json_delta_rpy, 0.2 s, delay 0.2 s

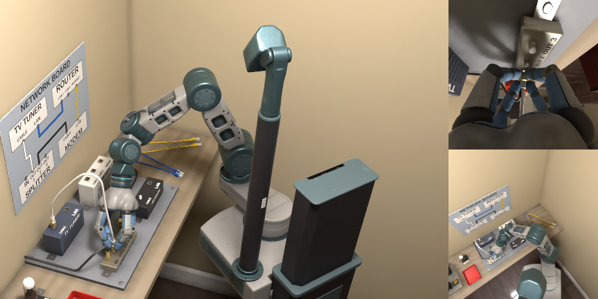R 191 451 63, -45 37 -81, -89 -18 41, 19, tips 0 -19 157, 18 0 158, 0 19 157, -18 0 157. Base. Camera -910 912 1312, 64 -47 -61, -55 -83 7

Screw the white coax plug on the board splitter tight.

{"arm": {"position": {"x": -0.6, "y": -0.1, "z": 0.2}, "rotation": {"roll": 0.1, "pitch": 0.0, "yaw": -6.6}, "grip": 0.00, "thumb": {"thumb_x": 0.0, "thumb_y": 9.7, "thumb_z": -3.8}, "index": {"index_x": -10.5, "index_y": 0.0, "index_z": -5.4}, "middle": {"middle_x": 0.0, "middle_y": -8.2, "middle_z": -5.6}, "ring": {"ring_x": 8.6, "ring_y": 0.0, "ring_z": -5.8}}}
